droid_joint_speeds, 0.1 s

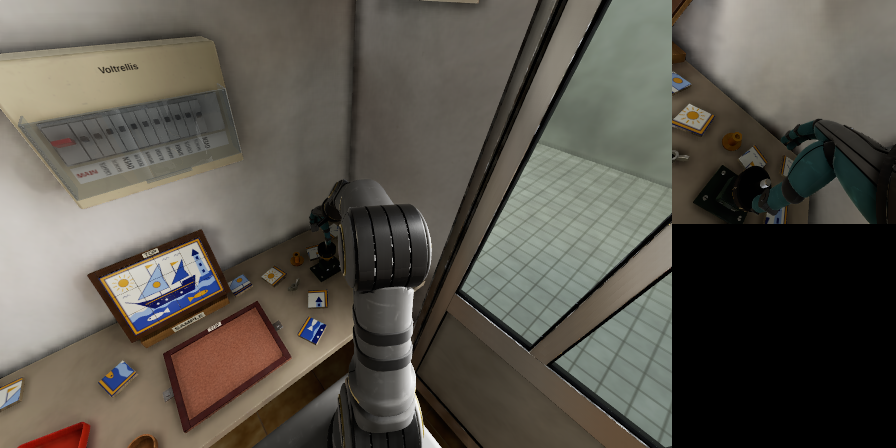R joints 29 14 -1 108 34 27 -50, 496 -184 159, 0 1 -100, 99 -10 0, 73, tips 12 -4 104, 20 82 105, 6 82 105. Torso joints 539. Base. Camera 7 110 699, 61 -43 -67, -58 -82 0

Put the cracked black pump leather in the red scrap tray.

[0.23, 0.21, 0.20, 0.15, 0.43, -0.28, -0.55, 0.10, 0.000, 0.000, 0.000, 0.000, 0.000, 0.000, 0.000, 0.000, 0.000, 0.000, 0.000, 0.000, 0.00]
